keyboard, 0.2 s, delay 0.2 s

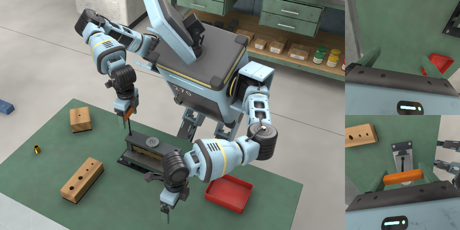R -173 972 1011, 0 100 1, 38 0 92, 83. L 8 1030 649, 0 100 0, 45 0 89, 110. Base. Camera 1212, 0 69 73, 100 0 0

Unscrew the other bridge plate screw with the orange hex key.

R> f3 x10
